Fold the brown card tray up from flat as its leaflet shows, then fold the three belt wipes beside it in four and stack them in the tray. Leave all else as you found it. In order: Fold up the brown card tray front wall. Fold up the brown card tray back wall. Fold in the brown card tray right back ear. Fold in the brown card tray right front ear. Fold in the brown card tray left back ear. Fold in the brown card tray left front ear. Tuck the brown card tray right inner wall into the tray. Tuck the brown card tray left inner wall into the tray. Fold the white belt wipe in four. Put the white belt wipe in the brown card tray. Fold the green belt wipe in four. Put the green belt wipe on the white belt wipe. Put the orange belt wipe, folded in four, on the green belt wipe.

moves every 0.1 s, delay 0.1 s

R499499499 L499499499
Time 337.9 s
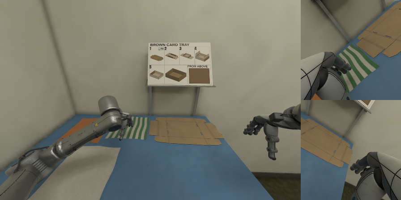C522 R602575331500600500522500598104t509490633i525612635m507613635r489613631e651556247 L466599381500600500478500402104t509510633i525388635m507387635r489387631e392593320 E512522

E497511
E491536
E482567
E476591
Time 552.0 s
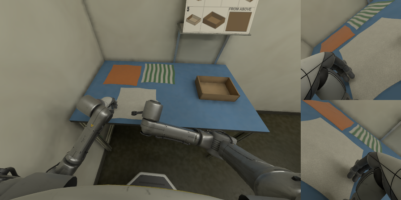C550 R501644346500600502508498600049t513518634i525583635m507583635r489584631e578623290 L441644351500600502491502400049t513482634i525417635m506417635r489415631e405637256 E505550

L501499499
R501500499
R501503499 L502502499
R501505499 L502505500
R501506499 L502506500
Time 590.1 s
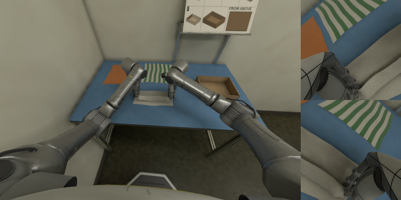C550 R536643380496589455508545589000t517542633i526555636m505553635r489551631e591597310 L476644385496589455492454411000t516464633i525450634m508451634r489449631e437615312 E505550

R500505498506500500500t504534483 L500504499506500500500t504468485
R500504497506500500500t504534482 L499503497506500499500t504468485
R500502496506500499500t504534482 L499502496506500499500t504468485e492506493
R499501495506500499500t504534483 L499502495506500500500t504468485
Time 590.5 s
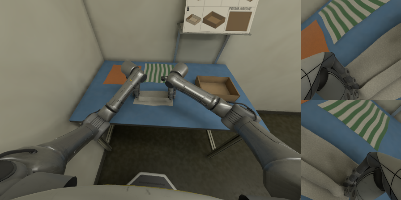C550 R536646380497593463509538592000t517542633i526554636m505552635r489551631e593599307 L476646385497593462492462408000t516464633i525450634m508451634r489449631e434619309 E505550

R499500495506500500500t504534483 L499501495506500500500t504468485
R499499494506499500500t504534483 L500499494506500499500t504468485
R500499493506500500500t504534483 L500499493506500499500t504468485
R500499493507500499500t504534483 L500499493507500500500t504468485
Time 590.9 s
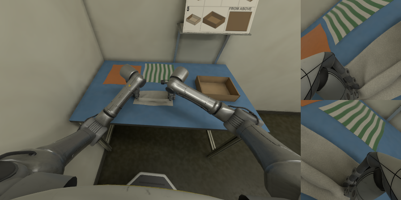C550 R535646378497596471509529595000t517542633i526555636m505552635r489551631e596602303 L476646383498596471492471405000t516464633i525450634m508451634r489449631e431622304 E505550

R499500492506500499500t504534483 L499500492506500500500t504468485
R499500491506500500500t504534483 L499499492506500499500t504468485
R499499492506500500500t504534482 L499499492506500499500t504468485
R500499494504500500500t504534482 L499499494504500500500t504468485
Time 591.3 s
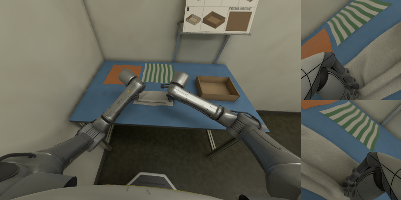C550 R535646375498598481509520598000t517542633i526555636m505552635r489551631e598605299 L476646381498598480491480402000t516464633i525450634m508451634r489449631e429626299 E505550

R500499496503500500500t504534483 L499499496503500500500t504468485
Rt504534483 L500500498t504468485
Rt504534483 Lt504468485
Rt504534483 Lt504468485
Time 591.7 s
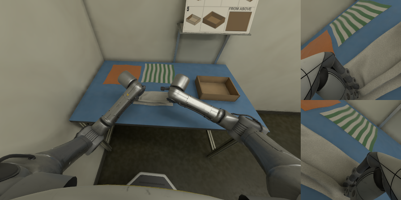C550 R535646375498599483509517598000t517542633i526555636m505552635r489551631e599606298 L476646380498599483491483402000t516464633i525450634m508451634r489449631e428627297 E505550

Rt504534483 Lt504468485
Rt504534482 Lt504468485
Rt504534482 Lt504468485
Rt504534483 Lt504468485
Rt504534483 Lt504468485
Rt504534483 Lt504468485
Rt504534482 Lt504468485
Rt504534482 Lt504468485
Rt504534483 Lt504468485
Rt504534483 Lt504468485
Rt504534483 Lt504468485
Rt504534482 Lt504468485
Rt504534482 Lt504468485
Rt504534483 Lt504468485
Rt504534483 Lt504468485
Rt504534483 Lt504468485
Rt504534482 Lt504468485
Rt504534482 Lt504468485
Rt504534483 Lt504468485
Rt504534483 Lt504468485
Rt504534483 Lt504468485
Rt504534482 Lt504468485
Rt504534482 Lt504468485
Rt504534483 Lt504468485
Rt504534483 Lt504468485
Rt504534483 Lt504468485
Rt504534482 Lt504468485
Rt504534482 Lt504468485
Rt504534483 Lt504468485
Rt504534483 Lt504468485
Rt504534483 Lt504468485
Rt504534482 Lt504468485
Rt504534482 Lt504468485
Rt504534483 Lt504468485
R500498500497500500500t504534483 L500498499497500500500t504468485
R500496500494500500500t504534483 L500496500494500500500t504468485
R500494501492500500500t504534482 L500494501491500501500t504468485
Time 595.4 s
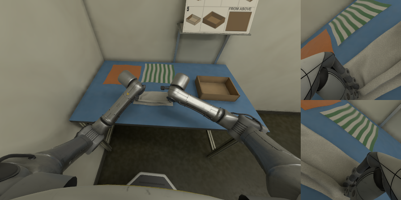C550 R535645375498598479509521597000t517542633i526555636m505552635r489551631e598605300 L476646380498598478491478403000t516464633i525450634m508451634r489449631e429626299 E505550

R500493502489500501500t504534482 L500493502489500501500t504468485
R499493502488500501500t504534482 L500493502488500501500t504468485
R499493501488500501500t504534483 L500493501488500501500t504468485
R500494501490500501500t504534483e493488513 L500494501491500501500t504468485
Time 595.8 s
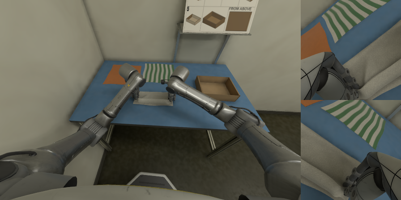C550 R535643375497593462509538592000t517542633i526555636m505552635r489551631e595601305 L476643380497592462492462408000t516464633i525450634m508451634r489449631e433620306 E505550

R500495500493500501500t504534482 L500496500494500501500t504468485
R501498499497500500500t504534482 L500498499t504468485
R500500500t504534482 L500500500t504468485
R500503499502500500500t504534482 L500503500501500500500t504468485
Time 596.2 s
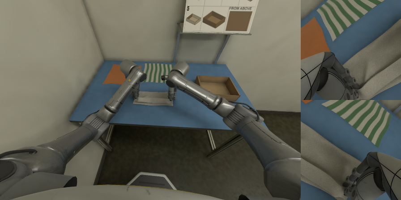C550 R535642375496590457508544590000t517542633i526555636m505552635r489551631e594598307 L476642380496590457492457410000t516464633i525450634m508451634r489449631e434618309 E505550

R500504499503500500500t504534482 L500504500503500500500t504468485
R500504499505500499500t504534483 L500504499505500499500t504468485
R500503500506500499500t504534483 L500503499506500499500t504468485
R500503499506500500500t504534482 L499502499505500499500t504468485
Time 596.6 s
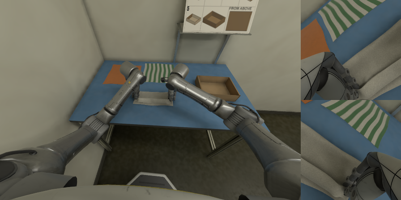C550 R535644375497593463509538592000t517542633i526555636m505552635r489551631e595600305 L476644381497593462492462408000t516464633i525450634m508451634r489449631e433620306 E505550

R500502499504500500500t504534482 L499501499504500500500t504468485
Rt504534482 L500500499t504468485
Rt504534483 Lt504468485
Rt504534483 L500500499t504468485
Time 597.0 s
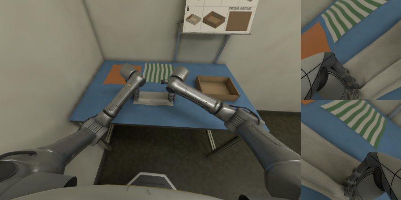C550 R535645376497594466509534593000t517542633i526555636m505552635r489551631e596601304 L476645381497594466492465406000t516464633i525450634m508451634r489449631e432621305 E505550

Rt504534482 Lt504468485
Rt504534482 Lt504468485
Rt504534482 Lt504468485
Rt504534483 Lt504468485
Rt504534483 Lt504468485
Rt504533484i492476488m500489494 Lt503469486i494519490
R500499499502500500500t501520491i496488494m501499497r499509502 L500499499501500500500t501479492i497507496m499499498r499491501
Rt497493500i500514502m502519501r499522502 L500499499503500500500t498503500i502484502m500479502r499479502
R500498497503500500500t495474502i501530501m501531501r500534501 L500499498504500500500t496521502i501466502m501465503r500468501
R499498497505500499500t495470502i499531499m500528500r501522499 L500498497504500499500t496526502i502467500m499472501r500478499
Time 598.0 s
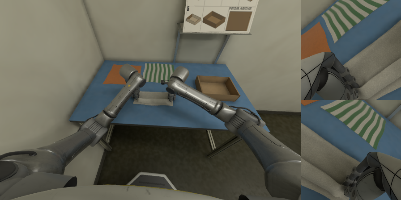C550 R535645376497595468509532594005t517541632i526561637m507564636r488567633e596602304 L476645381497595468492468406006t517462632i525442635m508438635r488434633e432622304 E505550

R499497497506500499500t497480500i498520498r501509498 L500496497506500499500t497518501i499478499m498485499
R500496497506500499500i498509498m500506499r500505498 L499496497507500500500i498490499m498490499r500494499
R500494497508500500500t500499500 L499494497508500500500i499498500m499495500
R500490497509500500500i500499500 L500490497509500499500m500498500
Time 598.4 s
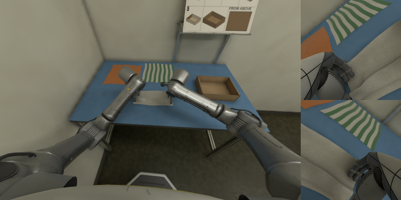C550 R535643375498597477509523597056t513515634i525588635m506586635r489585631e598603301 L476644380498597477492476403056t513485634i525412635m506413635r488415632e430625300 E505550

R500487496510500499500r500501500 L500486497510500499500
R499484497511500499500 L500484497511500499500
R499481498511499499500 L499481498511500499500t500499500
R500480499510499499500 L499480499510500499500
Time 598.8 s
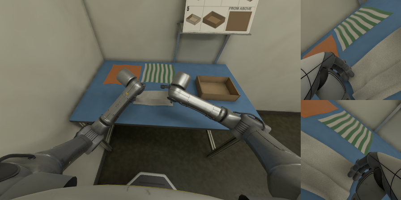C550 R535638375499600492509508599056t513515634i525586635m507587635r489587631e601604299 L476638380499600492492492401057t513486634i525413635m506413635r489413632e427627297 E505550

R500481501507500499500 L500481501506500499500
R500484502e501492505 L501484502
R500490501 L501490501
R500496500
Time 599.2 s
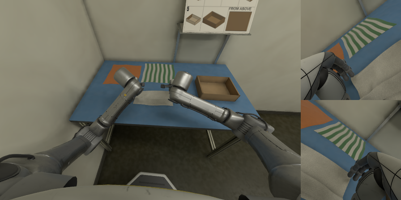C550 R535631376501600501509499600056t513515634i525586635m507587635r489587631e603602299 L476631382500600500492500400056t513485634i525413635m506413635r489413632e427626298 E505550

hold
hold
R498500501500496500500 L502499499501504500500
R496500503500491501500 L504500498501509500500
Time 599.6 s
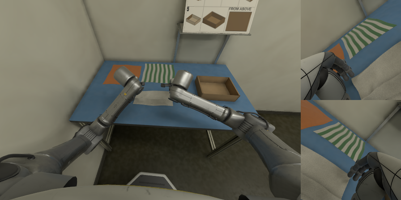C550 R535631377501600500506500600056t513515634i525586635m507587635r489587631e603602300 L476631381500600500489500401056t513485634i525413635m506413635r489413632e426626298 E505550

R494500505500487501500 L506501497500513500500
R492500507500485501500 L508501496500516500500
R492501508500483501500 L508500496501517500500e487495503
R491500508500482501500 L509500495500518499500
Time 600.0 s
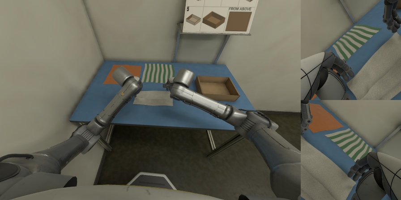C550 R532631380500600500484500599056t513515634i525586635m507587635r489587631e605599301 L480631380500600501467500405056t513485634i525413635m506413635r489413632e422625298 E505550

R491500508500482501500 L509500496500518499500
R492500508501483502500 L509500496500518499500
R492500508501483502500 L508501496500517499500
R492500508500482501500 L509500496501517499500
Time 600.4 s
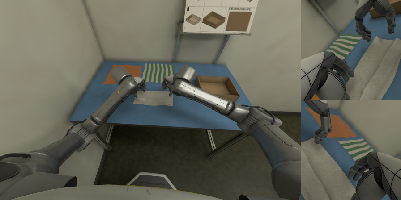C550 R528632384498600500459500591056t513515634i525586635m507587635r489587631e606595303 L484632379500600500444500417056t513485634i525413635m506413635r489413632e418623300 E505550

R492500508500482501500 L509500496501518499500
R491500508501483501500 L508500496500518499500
R491501507500483501500 L508500496500517499500
R491500507500482501500 L508501496500517500500
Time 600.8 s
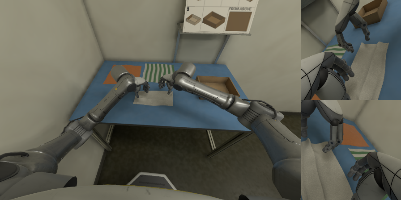C550 R524633387498600499437500577056t513515634i525586635m507587635r489587631e605590307 L488633377501600501424501435056t513485634i525413635m506413635r489413632e415620302 E505550

R491501508500482502500 L510501497500517500500
R490501508500483502500 L511502496500517499500
R488502507500483501500 L513503496500518499500
R485504506500483500500 L514504497500518499500
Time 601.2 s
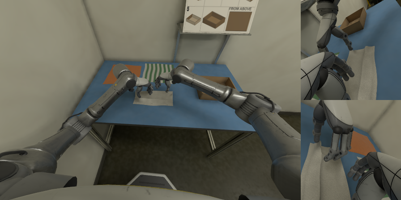C550 R520634391497600498418499558056t513515634i525586635m507587635r489587631e600585312 L493634376501600501409502458056t513485634i525413635m506413635r489413632e414616306 E505550

R484505506499483500500 L514505497500517500500
R485505506499483500500 L515505497500517500500
R485504506500483500500 L516505496500517500500
R485505506500483500500 L516505496500517499500
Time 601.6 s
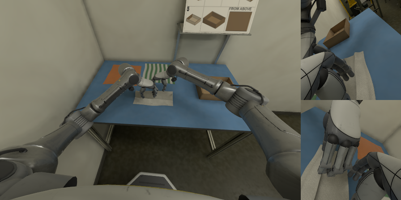C550 R513637394498600496406499535056t513515634i525586635m507587635r489587631e590582318 L499637375501600501402501482056t513485634i525413635m506413635r489413632e417612311 E505550

R484508505500482501500 L515508496500518499500
R485511504500483501500 L514511497500516500500
R489512502500488500500 L511513498500512500500
R493511500500493499500 L507512498500508500500
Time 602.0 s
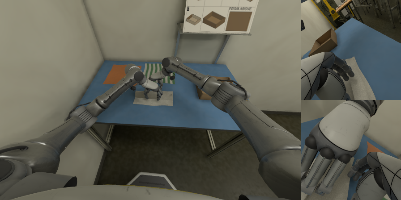C550 R507642396497600495401498512056t513515634i525586635m507587635r489587631e575580322 L505642374502600500400502506056t513485634i525413635m506413635r489413632e422609315 E505550

R497506498 L503507498
R500501498501499500500 L501501499
hold
hold
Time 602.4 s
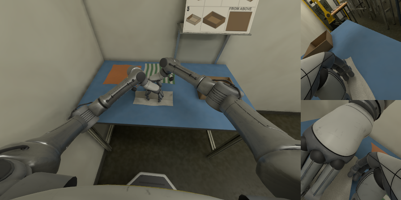C550 R506644396498600495400498509056t513515634i525586635m507587635r489587631e573581323 L506644374502600500400502509056t513485634i525413635m506413635r489413632e423609315 E505550

R501502499 L501502499
R502506499 L502506499
R501507499 L501507499
R501505499 L500506499
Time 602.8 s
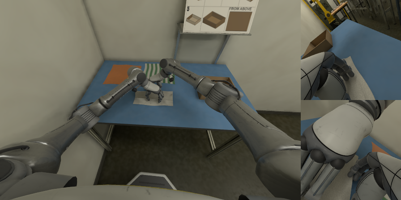C550 R507646396498600495400498509056t513515634i525586635m507587635r489587631e572582323 L506646374502600500400502509056t513485634i525413635m506413635r489413632e424610315 E505550

R500504498 L500504499
R501503498 L500504499
R501504499 L500503499
R501504499 L500502499
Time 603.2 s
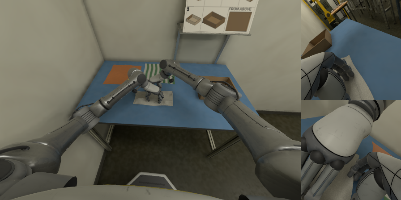C550 R506647397497600495400498509055t513515634i525586635m507587635r489587631e571582323 L506647374502600500400502509056t513485634i525413635m506413635r489413632e424611315 E505550

Ri499501501
L500502499
Ri499502501
Lm501501500
Li499501500
Rt500502500i500498500m500498500r500498500 Lt500499500i500502500m500502500r500502500
Rt501505500i500495500m500495500r500495500 Lt501495500i500505500m500505500r500505500
R501503499500500498500i500495500 Lr500505500
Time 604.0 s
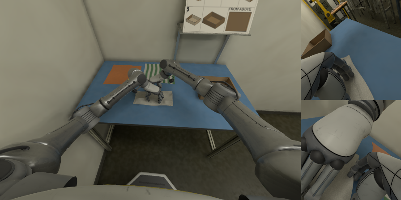C550 R506647397497600495400497509054t513515634i525585636m506586635r489586631e571582323 L506647374502600500400502509055t513485634i525414635m507414635r489414632e424611315 E505550

Rt501505500i499495500m500495500r500495500 L500502499499500499500i500505500m500505500r500505500
R500502499500501498500i499494500m500495500r500495500 Li500505500m500505500r500506500
Rt501505500m500495500r500495500 L500502499t501495500i500505500m500505500r500506500
R501502499500500499500t501505500i500494500m500495500r500495500 Li500505500m500505500r500506500
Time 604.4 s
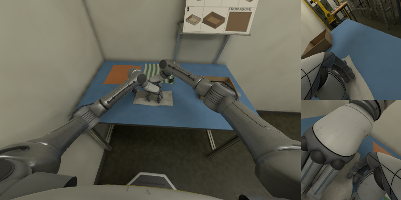C550 R506647397499600495400499509044t513519634i525579636m506579635r489579631e571582323 L506647374502600500400502509048t513484634i525419636m507420635r489422632e424611315 E505550

Rt501505500i500494500m500495500r500495500 Lt501495500i500505500m500505500r500506500
Rt501506500i500493500m500495500r500495500 Lt501494500i500506500m500505500r500506500
Rt501506499i499493499m500495500r500495500 Li500506500m500505500r500506500
Rt501507499i499492499m500495500r500495500 Lt500498500i500506500m500505500r500506500
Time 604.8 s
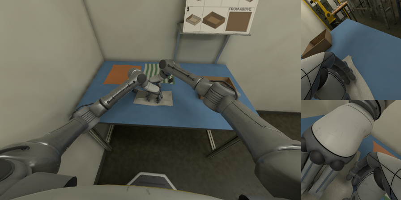C550 R506647397499600495400500509036t514522635i525575636m506573635r489573631e570582323 L506647374502600500400502508042t513483634i525425636m507426635r489429632e424611315 E505550

Ri500493499m500495500r500495500 Li500506500m500505500r500506500
Rt501505500m500495500r500495500 Li500507500m500505500r500506500
Rt501505500i500495500m500495500r500495500 Li500507500m500505500r500506500
Rt501506500i499495500m500495500r500495500 Li500508500m500506500r500506499
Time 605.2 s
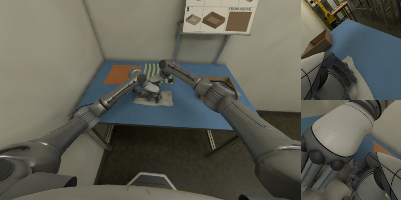C550 R506647397499600495400500509027t514525634i525568635m506567636r489566631e570582323 L506647374503600500400503509036t513484634i525431636m507432636r489437632e424611315 E505550

Rt501507500i500495500m500494500r500495500 Li500509499m500506500r500506499
Rt500502500i500494500m500494500r500495500 Li499504499m500506500r500506500
Ri500495500m500493499r500495500 Lm500506500r500505500
Ri500494500m500492499r500495500 Lm500506499r500505500
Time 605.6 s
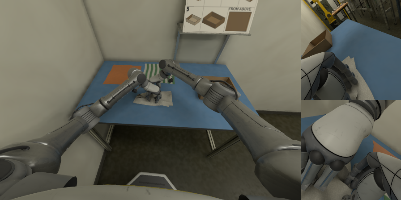C550 R506647397499600495400500509021t514525635i525562636m506563637r489560631e570582323 L506647374503600500400503509029t513483634i525437636m507439636r489444632e424611315 E505550

Ri500494500m500492499r500495500 Lm500506500
Ri500494499m500492498r500495500 L499503499500500500500m500506500
Ri499493498m500491498r500495500 Lm500506500
Rt501508499i499497499m500496498 Lt502486498i500505498m500503498r500499500
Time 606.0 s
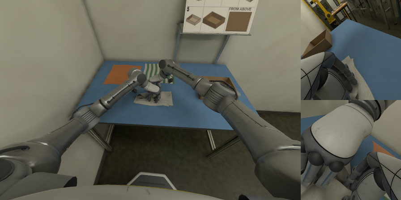C550 R506647397499600495400500509016t514524635i525555636m507558637r489554631e570582323 L507647374503600500400503509025t513482634i524437636m507445636r489448632e424611315 E505550

Rt502522495i498492497m499493496 L499503499t503470494i498514495m499506496r500499500
Rt504536488i496485493m499490494 Lt505458487i497520492m499509494r500500499
Rt506544482i495481490m499486493 Lt504464486i497518492m499510495r500502500
Rt505539483 Lt503471487i498514493m499511495
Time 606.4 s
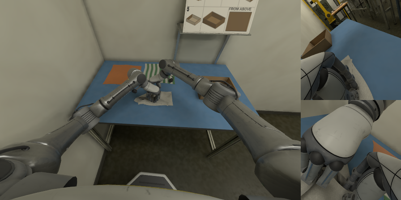C550 R507647397500600495400500509003t516533633i524548633m507556636r489551631e570582323 L506648374503600500400503509000t517462632i523448632m507448633r489448631e424611315 E505550

Rt505538483i496484491m497486493 Lt503471487i497515493m498512495
Rt505538483i495483491m496486493 Lt503470486
Rt505537483i495482490 Lt503469486i497515494
Rt505537483m503486493 Lt503468485i496516493
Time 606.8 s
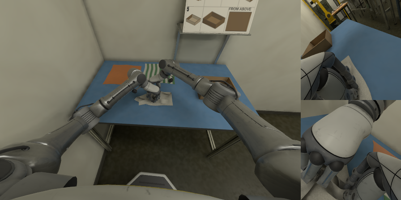C550 R506647397500600495400500509000t516536633i524549634m503555636r489550631e570582323 L506648375503600500400503509000t517461632i523451632m508449635r489449632e424611315 E505550

Rt505537483i494482490m502485493 Lt504468485m497511494
Rt505538483 Lt504467485i496516492
Rt505538482 Lt504467485
Rt505538482 Lt504468485
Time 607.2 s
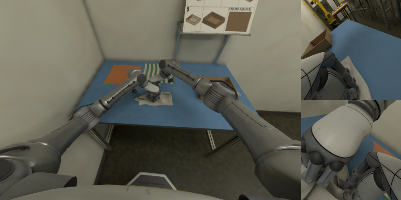C550 R506647397500600495400500509000t516536634i525549634m509553636r489551631e570582323 L506647374503600500400503509000t517460632i524453633m506448635r489449631e424611315 E505550

Rt505539482 Lt504468484
Rt505538483 Lt503468485i495516491
Rt503529489i497491496m497494496r499507501 Lt502477490i498507496m500504496r500493501
Rt499504498i501515503m498514500r499520502 Lt498501499i502486502m501483501r500481502
Rt496480501i503536503m500531500r500535500 Lt496524502i502463503m501471501r500464500
Rt495472501i501537501m499528500r501528500 Lt494532502i501465502m500469501r500471500
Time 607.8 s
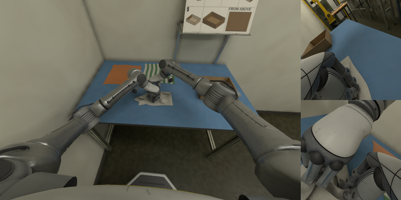C550 R507647397500600495400500509004t517538633i526554636m508562636r488565633e570582323 L506648374503600500400503509000t517459631i526445634m506441634r489436633e424611315 E505550

Rt495470500i499537497m498519499r501515499 L501500498500500501500t495529501i499471500m500473500r500483498
Rt498486499i496528495m499511499r500507499 Lt496522499i497478497m500479498r500492499
Rt499492498i496518495m499509499 Lt497516499i498492499m500485498r500496499
Lt498512499i500500501m500498500
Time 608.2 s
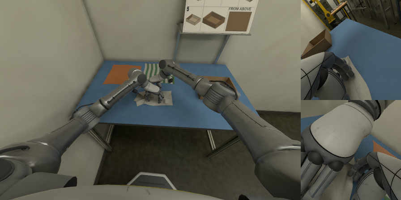C550 R506647397499600495400500509064t512511634i523596633m506588635r489588632e570582323 L506647374502600500400502509067t512489633i524406634m506406634r488411631e424611315 E505550

R501500498i501499502m500504500 Lt500498501i501506501m500502501r500502500
Rt500502501i502492504m501500501r500498500 Lt501479500i500512500m500508501
Rt501513500i502486503m501496500r500496500 Lt503464496i499518499m500510500
Rt501524498i500482501m500493499 L500501499t503459492i499518498m500511499
